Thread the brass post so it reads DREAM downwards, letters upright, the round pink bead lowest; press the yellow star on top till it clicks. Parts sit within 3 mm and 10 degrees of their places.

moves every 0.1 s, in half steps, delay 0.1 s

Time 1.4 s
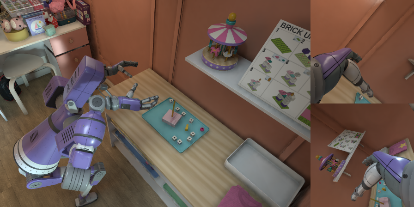C547 R497672427558506581580511441096t515488623i521606624m504606625r487607622e435701339 L475723529596517478476513404096t515512623i521394624m504394625r487393622e396779552

hold
B500499499
B502498495
B503496490
B504495486
B504494486
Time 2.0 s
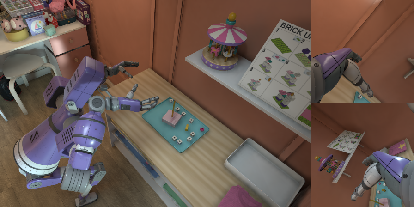C547 R499672424560506580579511440096t515488623i521606624m504606625r487607622e435701336 L478723526596517476474513404096t515512623i521394624m504394625r487393622e401779550

B504495488
B502496491
hold
hold
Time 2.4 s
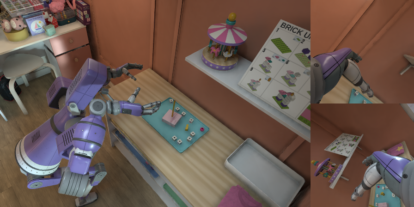C547 R501672419562506578577511437096t515488623i521606624m504606625r487607622e434701334 L483723522595517473471513405096t515512623i521394624m504394625r487393622e406779548

hold
hold
hold
hold
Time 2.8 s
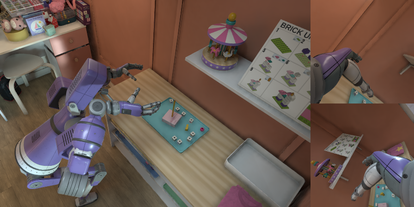C547 R500672419562506578577511437096t515488623i521606624m504606625r487607622e434701334 L483723522595517473471513405096t515512623i521394624m504394625r487393622e405779548

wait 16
Li499500500m500508500r500503501
Li497500500m500530494r500525500
Li495500500m501552474r501555484
Li495500500m502550454r502558458
Lm502528458r502536447
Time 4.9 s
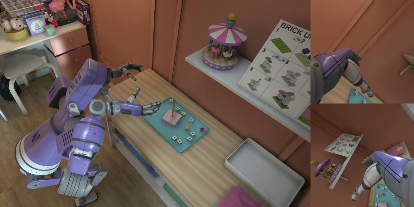C547 R500672419562506578577511437096t515488623i521606624m504606625r487607622e434701334 L483723522595517473471513405080t515512623i517395624m505439608r488438613e405779548

Lr501510466
Lr501501485
Lr501500495
hold
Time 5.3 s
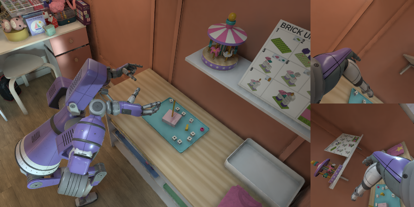C547 R500672419562506578577511437096t515488623i521606624m504606625r487607622e434701334 L483723522595517473471513405072t515512623i515395624m506456575r490460568e405779548

Lr500500499
L504500498502502504500e499486509
L508498498505502510500e497466519
L513498501506502516500e494444532
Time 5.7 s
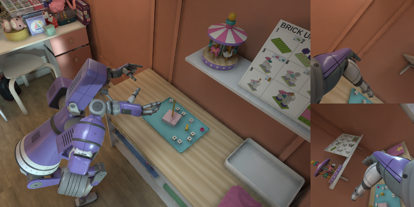C547 R500672419562506578577511437096t515488623i521606624m504606625r487607622e434701334 L483723521594519473470513406072t515512623i515395624m506456575r490460566e405776550

L512498510509500520500e485426538
L508500524508494524500e476414541
L498498539506490528500e465404539
L490498556502484530500e455404537
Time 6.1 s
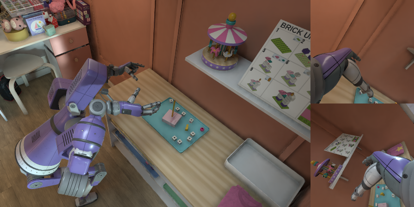C547 R500672419562506578577511437096t515488623i521606624m504606625r487607622e434701334 L485723525591534476470514406072t515512623i515395624m506456575r490460566e401759558

L478496571499478528500e444406531
L467494577494476525500e441420521
L460492577491476521500e441436514
L460492569490476515500e444448509
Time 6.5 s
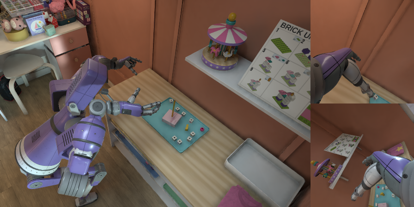C547 R500672419562506578577511437096t515488623i521606624m504606625r487607622e434701334 L480723540585551489483507402072t515512623i515395624m506456575r490460566e389742563

L464494556491480511500e455460504
L475496536493486507500e476478501
L486498517495494504500e486488500
Le496496500
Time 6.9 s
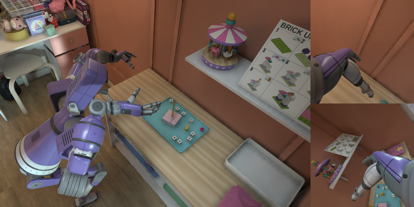C547 R500672419562506578577511437096t515488623i521606624m504606625r487607622e434701334 L474722550583556496495500400072t515512623i515395624m506456575r490460566e382737564

L500500500500500500500
hold
hold
L502500501
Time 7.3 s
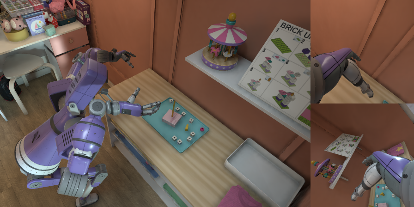C547 R500672419562506578577511437096t515488623i521606624m504606625r487607622e434701334 L473722550583556496495500400072t515512623i515395624m506456575r490460566e382737564

hold
B501498496
B504494486
L501500498 B508488471
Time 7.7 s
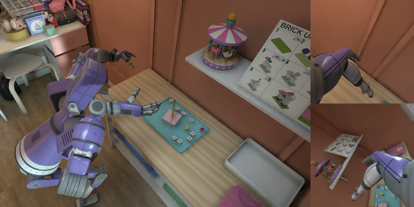C547 R500672416564506577576510436096t515488623i521606624m504606625r487607622e433701332 L476722549583556495494500400072t515512623i515395624m506456575r490460566e385737563

B513483457
B516477444
B518473434
B520469426
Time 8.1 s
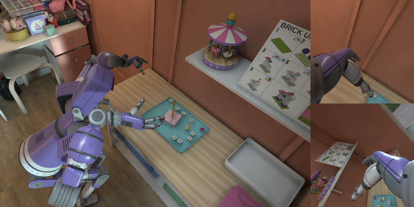C547 R506672392574506567566510425096t515488623i521606624m504606625r487607622e427701319 L502723526581556482479500402072t515512623i515395624m506456575r490460566e414737554

B521468424
B521468424
B520470426
B518472432
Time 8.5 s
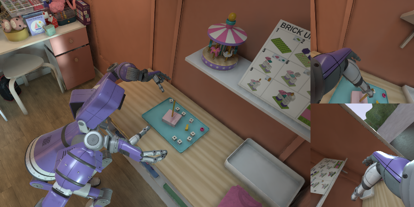C547 R508672354587506549548511413096t515488623i521606624m504606625r487607622e414701300 L533723486575557465458500409072t515512623i515395624m506456575r490460566e453737533

B516475439
B513480451
B510485462
B506491478
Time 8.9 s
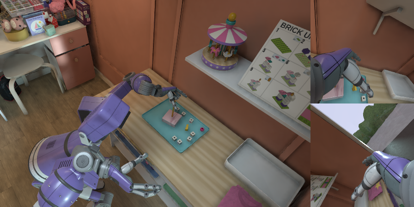C547 R504672328593506535534511407096t515488623i521606624m504606625r487607622e403701290 L549722455569557454445500417072t515512623i515395624m506456575r490460566e477737514

hold
hold
hold
hold
